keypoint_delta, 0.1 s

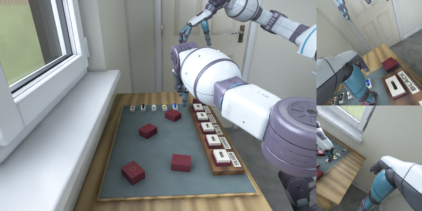R 200 187 1143, 0 100 0, -100 0 -5, 119, tips 21 -14 152, 30 130 154, 6 130 155. L 103 375 848, 0 100 4, 8 4 -100, 49, tips 22 -9 153, 22 -103 153, 8 -54 93. Base. Camera 452, -1 44 90, 100 1 0

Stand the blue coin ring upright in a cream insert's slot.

R500500500500500500500500500t500500500i500500500 L473519513498500518499499491t501489487i502510484m500500500 B500500500
